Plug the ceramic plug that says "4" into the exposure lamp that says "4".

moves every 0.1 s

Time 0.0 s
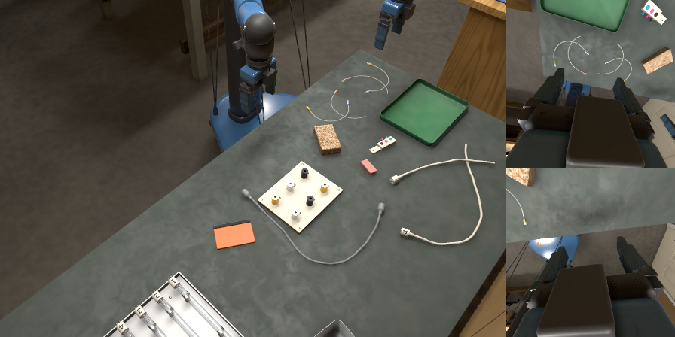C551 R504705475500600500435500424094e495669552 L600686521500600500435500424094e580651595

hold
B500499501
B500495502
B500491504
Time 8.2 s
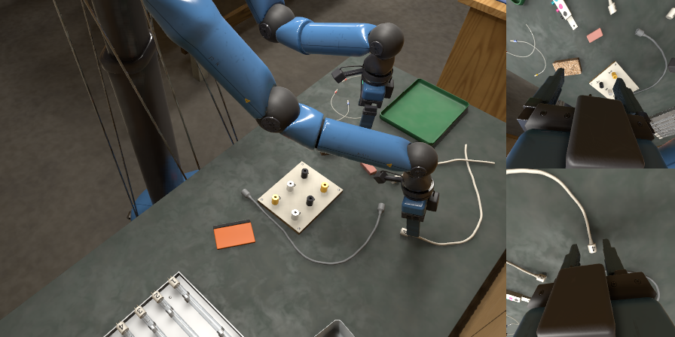C551 R601729387523597489457500410045e512656416 L571694446500600500482500402094e516658499

R500503500500500500486
R500508500
R500514501501499500500
R500517501501498500500
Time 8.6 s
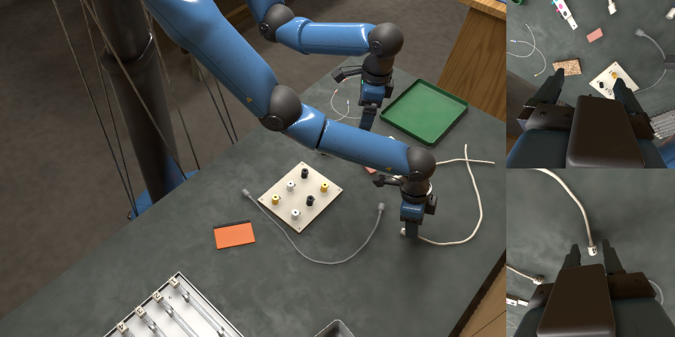C551 R601733387523597490458500409036e513655415 L571694446500600500482500402094e516658499

R500517501
R500514501
R500510500
R499508500
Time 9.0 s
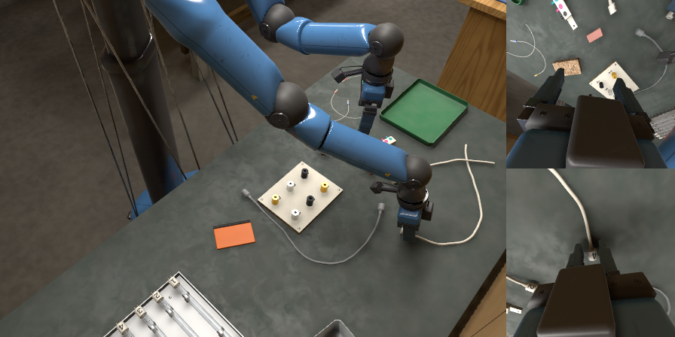C551 R601740387523597490458501409031e516652414 L571694446500600500482500402094e516658499

hold
hold
R500500500500500499469
hold
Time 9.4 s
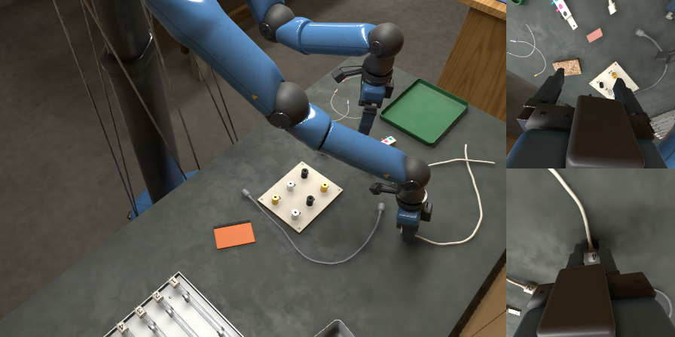C551 R601740387524597490458501409031e517652414 L571694446500600500482500402094e516658499

hold
hold
hold
hold
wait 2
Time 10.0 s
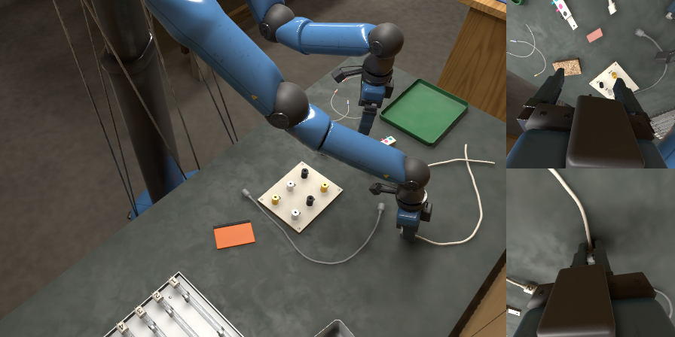C551 R601740387524597490458501409018e516652414 L571694446500600500482500402094e516658499

R499493500
R498484499
R496472497
R494461496
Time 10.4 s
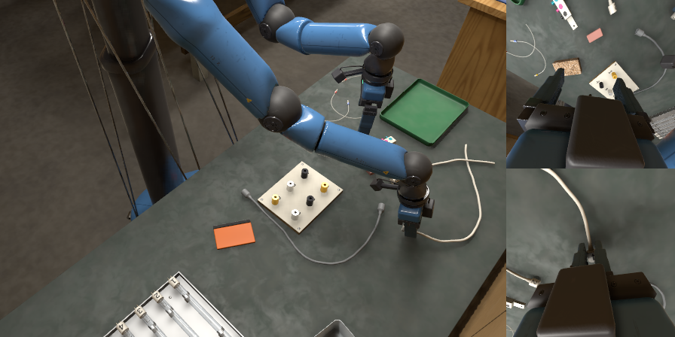C551 R600733386524596490458501409018e512656415 L571694446500600500482500402094e516658499

R492453494
R490450491
R486450488
R484451486500500501500
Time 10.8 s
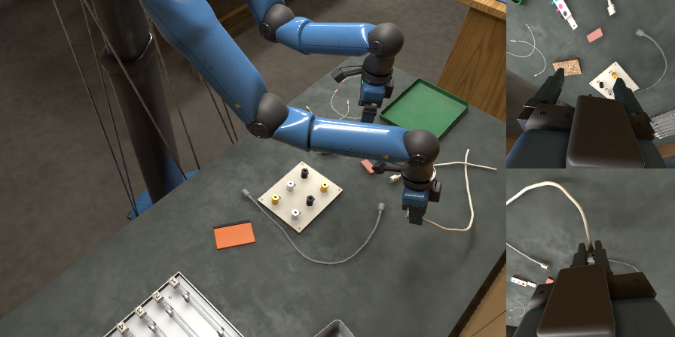C551 R596712383525596490458501409018e506661415 L571694446500600500482500402094e516658499

R481453484
R479454483
R477455480
R476457479499500500500
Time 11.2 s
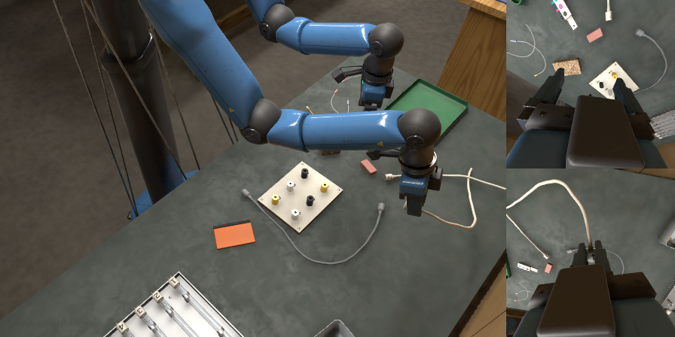C551 R587691375524596490458501409018e503661412 L571694446500600500482500402094e516658499

R475459477498500497500
R474460475496500494500
R473460474494500492500
R472461473494501491500
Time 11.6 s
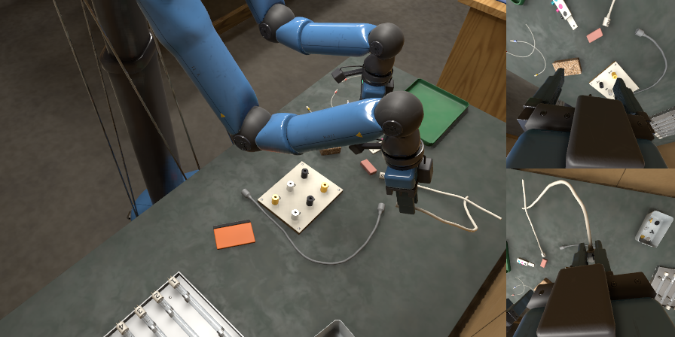C551 R577675366531594486458500409018e499663407 L571694446500600500482500402094e516658499

R472463473496506489500
R471465472498512486500
R469466472499516485500
R468467472500517486500
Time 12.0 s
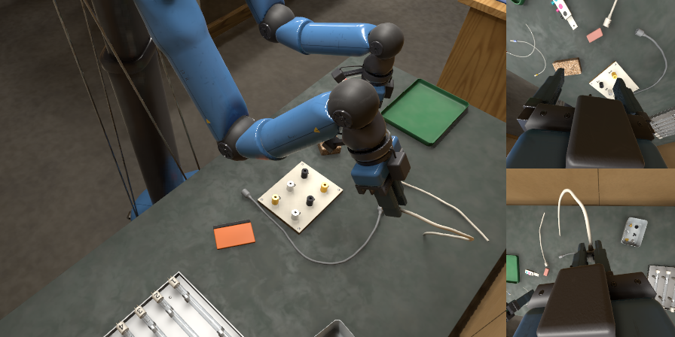C551 R562657353547584474445505417018e491665403 L571694446500600500482500402094e516658499

R466469472502519486500
R463470473504521486500
R461472474504522486500
R460474474504522486500
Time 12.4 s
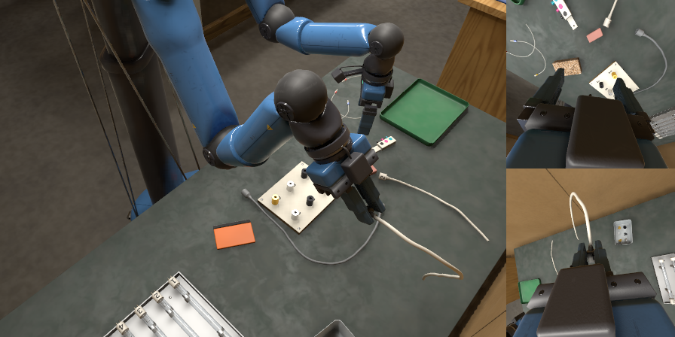C551 R548645343554576463427520435018e485666398 L571694446500600500482500402094e516658499

R458477475504522486500
R456479476503522486500
R453481477503522487500
R451483478503522488500
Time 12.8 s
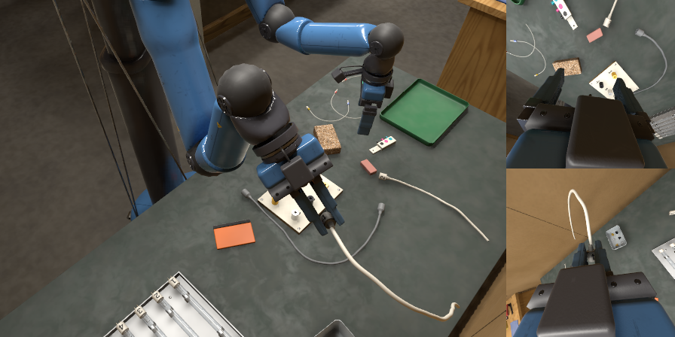C551 R526635331554566447416542467018e476667394 L571694446500600500482500402094e516658499

R450487479503522489500
R450489480503522489500
R448492482503523490500
R447494484504523490500
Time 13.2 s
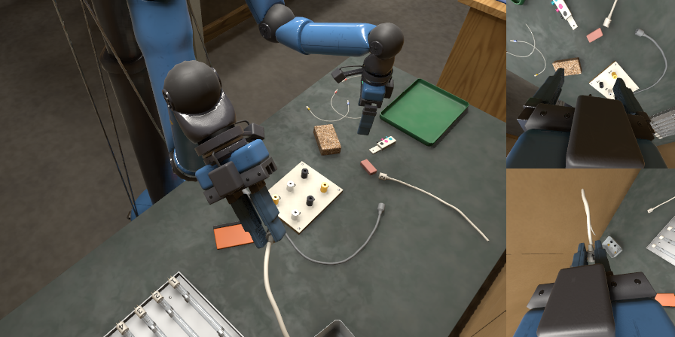C551 R503630322544560433418558499018e468667392 L571694446500600500482500402094e516658499

R446496485504523490500
R446499486504524490500
R445502487505525490500
R445504489505525490500
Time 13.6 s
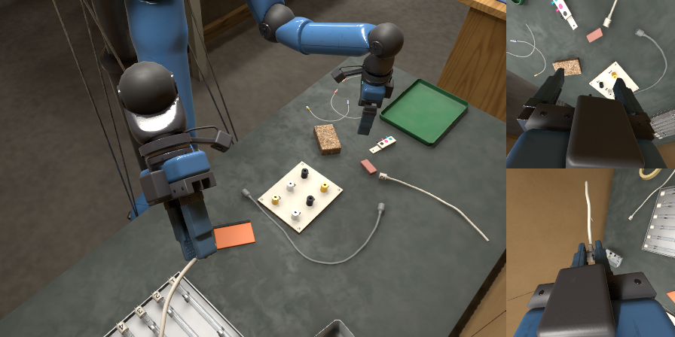C551 R479629316527560425434569531018e459668391 L571694446500600500482500402094e516658499

R445506490505525490500
R445509492505525490500
R445511493506525490500
R447514494506526489500
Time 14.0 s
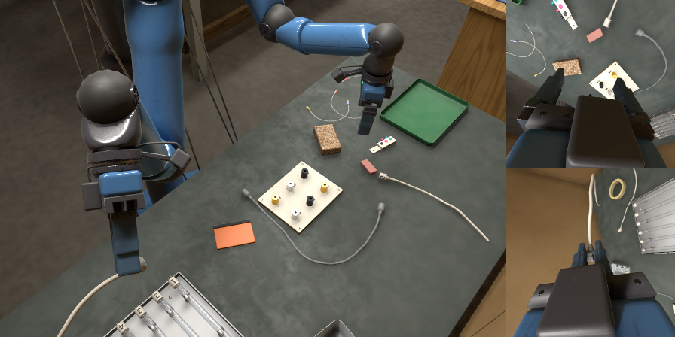C551 R454633312508563423463574557018e452668391 L571694446500600500482500402094e516658499

R449517496506526489500
R451520498507526489500
R454523499507525489500
R457526501508525489500
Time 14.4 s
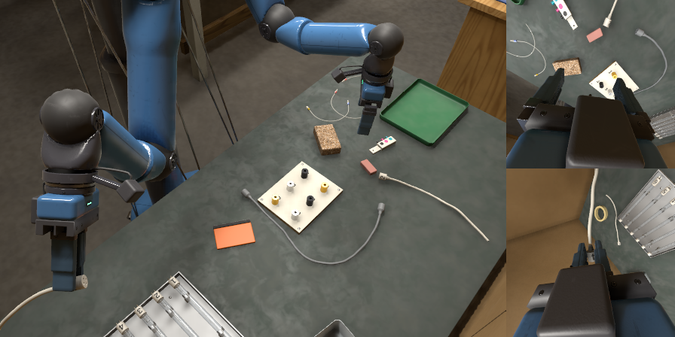C551 R432642311491571430502570571018e447669393 L571694446500600500482500402094e516658499

R461530503508525489500
R465534505509525489500
R470540509510524489500
R475545511511523489500
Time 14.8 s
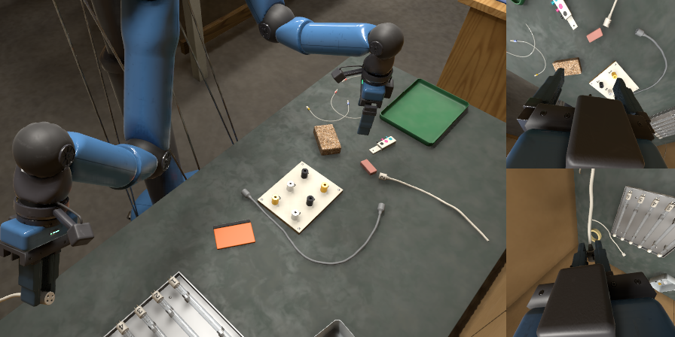C551 R416658314481582447541556572018e444669395 L571694446500600500482500402094e516658499

R480549514512520490500
R487551515512516491500
R493552517514509493500
R498552518515503495500
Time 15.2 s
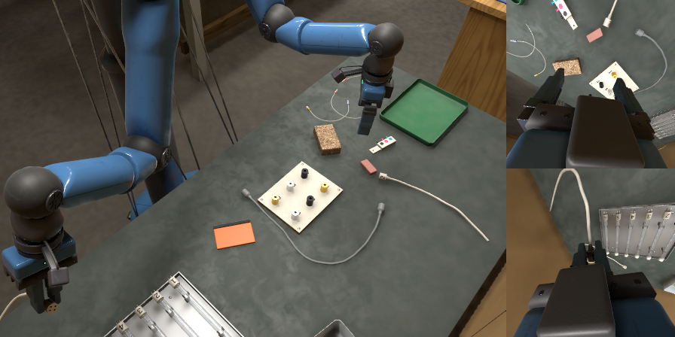C551 R410681320483593469565535568018e443671400 L571694446500600500482500402094e516658499

R502551518516500495500
R504551518517500494500
R506551518518500494500
R507551517519500493500
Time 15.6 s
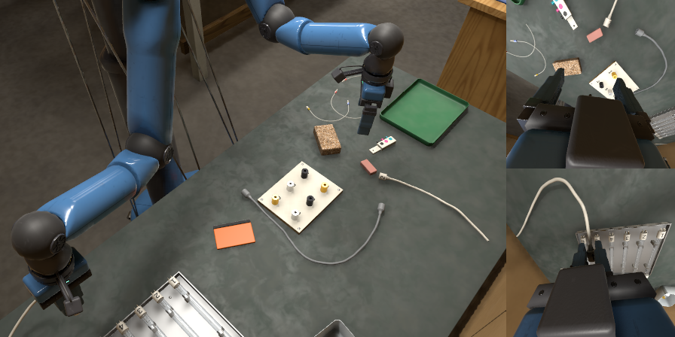C551 R411701327490599491567514573018e444672402 L571694446500600500482500402094e516658499

R509549515521500492500
R510546513523500492500
R510539510522500492500
R510534507520500492500
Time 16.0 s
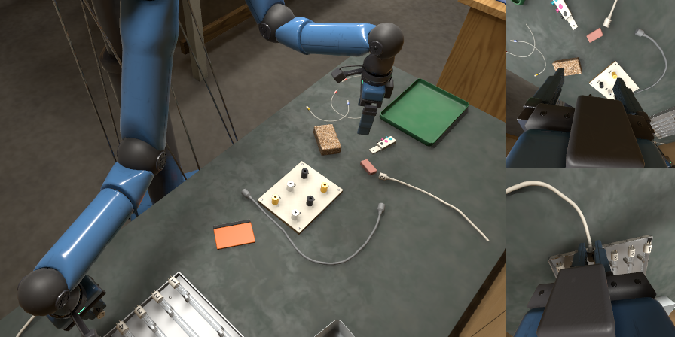C551 R416724334504596528566477571018e441668393 L571694446500600500482500402094e516658499

R509527506516500494500
R507519505512500496500
R504511504507500497500
hold
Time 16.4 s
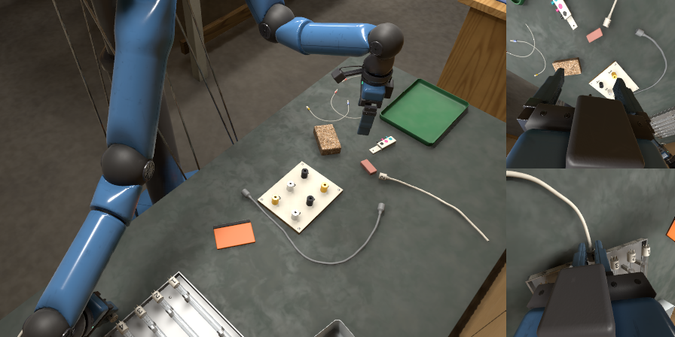C551 R419733336511588545564459565018e438661382 L571694446500600500482500402094e516658499

hold
hold
hold
hold
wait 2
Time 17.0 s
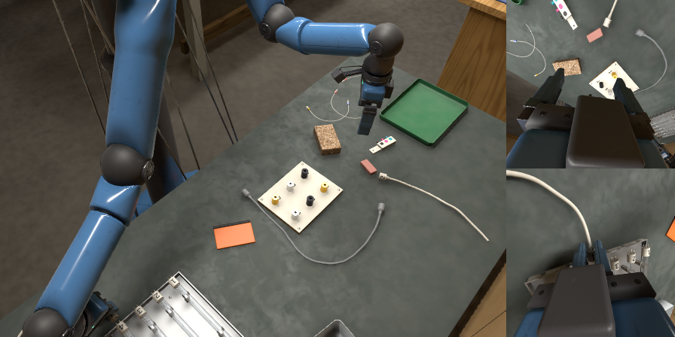C551 R419734336511588546564458565018e438661382 L571694446500600500482500402094e516658499

R502500498
R504499496
R504499496
R504500497
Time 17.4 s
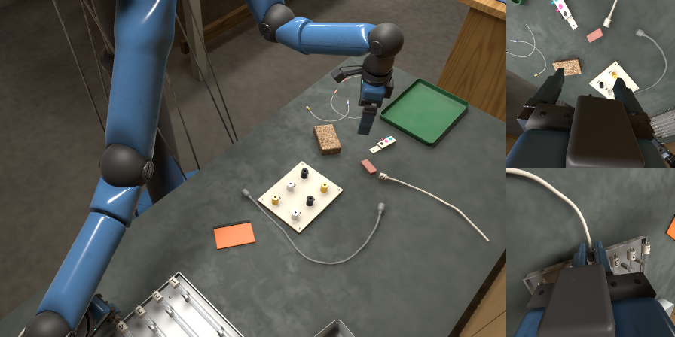C551 R420734335511588546564458565018e438660381 L571694446500600500482500402094e516658499

R504500497
R503500497
hold
hold
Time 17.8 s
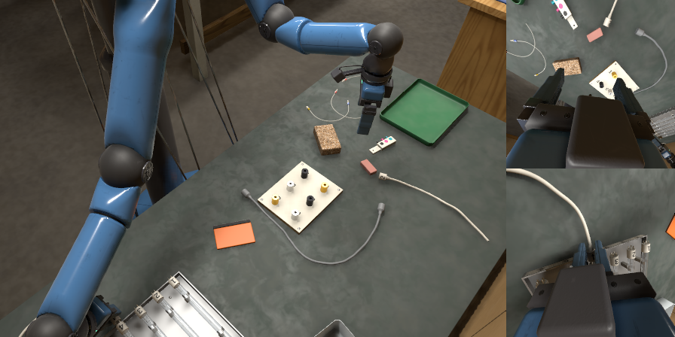C551 R421734334511588546564458565018e438659380 L571694446500600500482500402094e516658499

hold
R503500497499500499500
R504500496
R504500496
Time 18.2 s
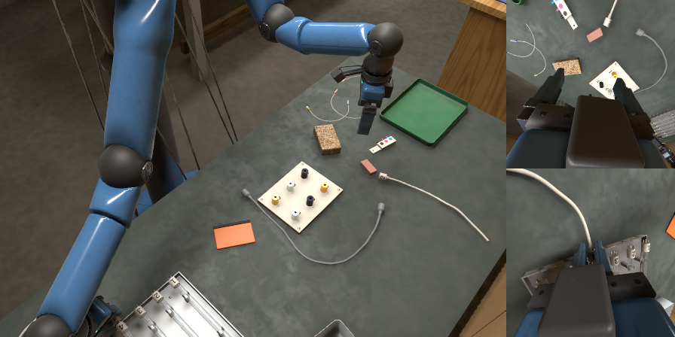C551 R421734334511588546564458565018e438659380 L571694446500600500482500402094e516658499

R505500495
R506500494
R507500493498501499500
R508500492
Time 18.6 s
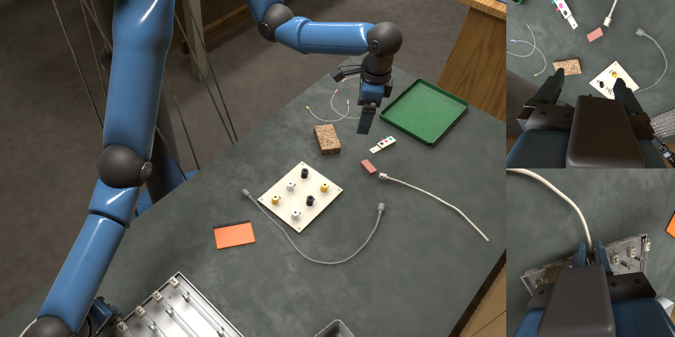C551 R422734334512588546564458564018e438658379 L571694446500600500482500402094e516658499

R508500492
hold
hold
R504500496
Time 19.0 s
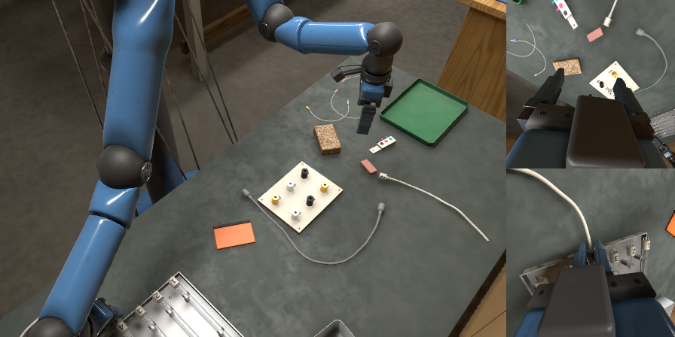C551 R422734333511588546564458564018e438658378 L571694446500600500482500402094e516658499

R502500498499500499500
R500500500
R499500502499500500500
R499500502
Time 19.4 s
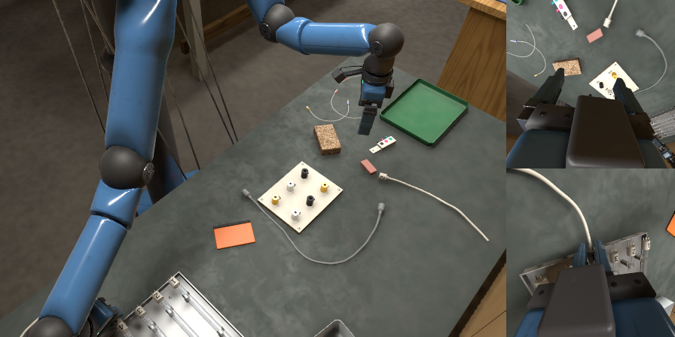C551 R422734333512588546564458565018e439659379 L571694446500600500482500402094e516658499

hold
hold
R500500501
R501500500500499500510
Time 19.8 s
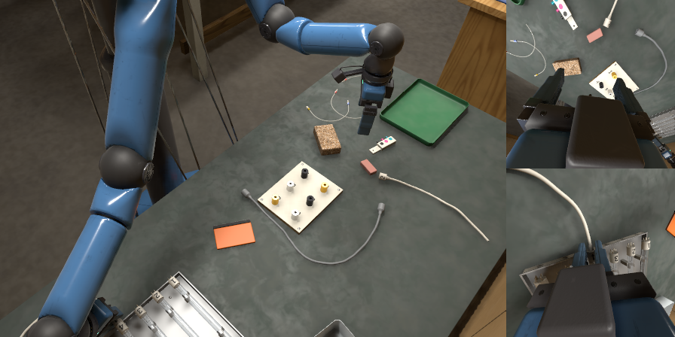C551 R422734333512588546564458565018e438659379 L571694446500600500482500402094e516658499

R500500500500499500507
hold
hold
hold
hold
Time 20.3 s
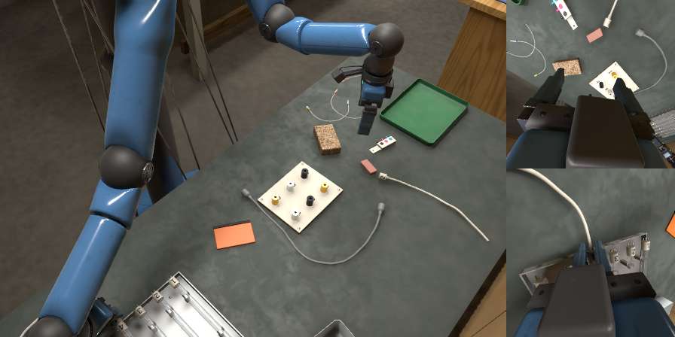C551 R422734333512588546563458565020e438659379 L571694446500600500482500402094e516658499

hold
hold
R500499500
R500495498
R499490495
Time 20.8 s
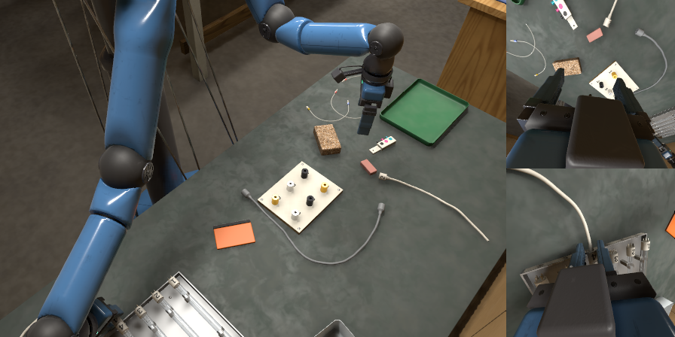C551 R422733333511588546563458565025e438659379 L571694446500600500482500402094e516658499

R497487493496500502500
R497486493491500503500
R497485493488500504500
R496482492486500504500
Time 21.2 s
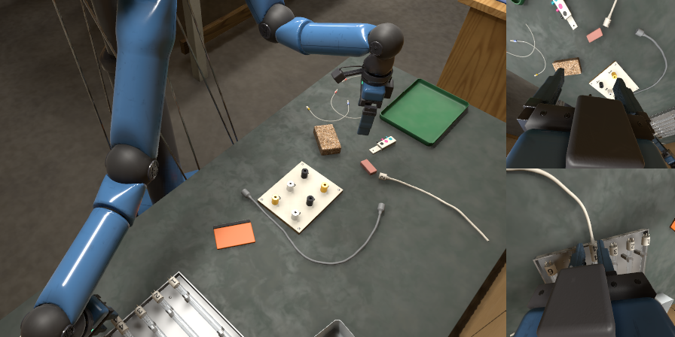C551 R421727329508593535565469570025e440663385 L571694446500600500482500402094e516658499

R495478492484500505500
R495475492484500505500
R495473493486500505500
R495473494487500504520
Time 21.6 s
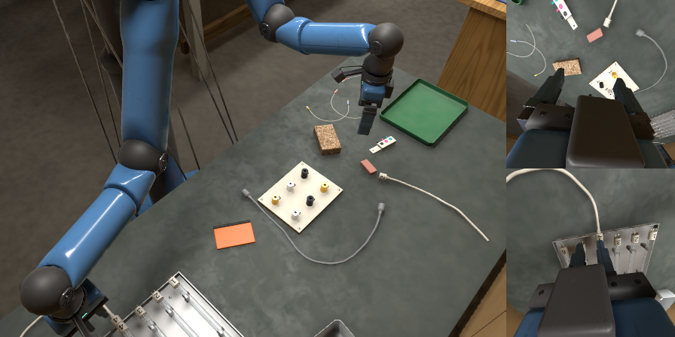C551 R419717326501599515566488574025e443669394 L571694446500600500482500402094e516658499

R496478497490500503500
R497485499494501502500
R498492500
hold
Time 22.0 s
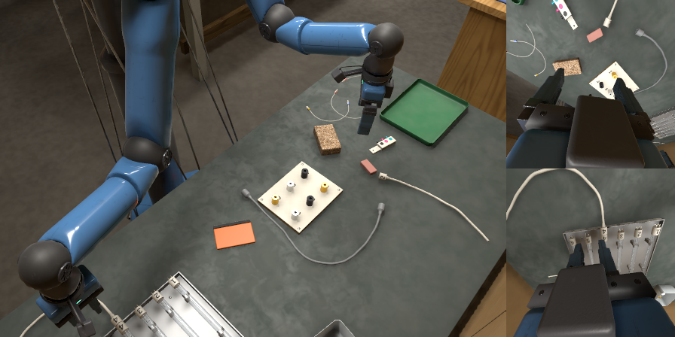C551 R417709325497600502567501574037e444670397 L571694446500600500482500402094e516658499

hold
hold
hold
hold
R506500500499496500500 L504500505497499497500
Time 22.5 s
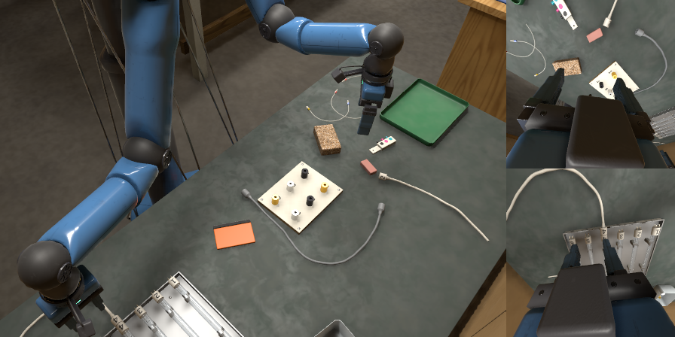C551 R417709325497600502567501574045e444670397 L571694446500600500482500402094e516658499

R515500501498492500500 L509500510495498495500
R529499504497485500500 L515500519496496496500
R540498506496479500500 L519499525498495497500
R548498508496476499500 L520500529499494498500
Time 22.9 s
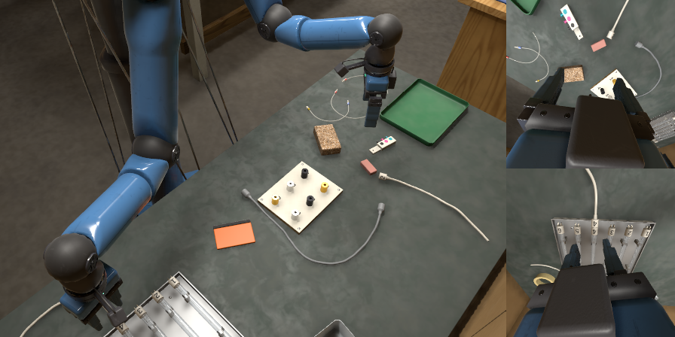C551 R429709326497600497549504587045e448673403 L577694453506600495487495401094e515661505

R553499509497474499500 L519500530500494500500
R553500510498473499500 L518500530500494500500
R552500511499472498500 L517500530500494499500
R552499512499472498500 L516500531500494499500
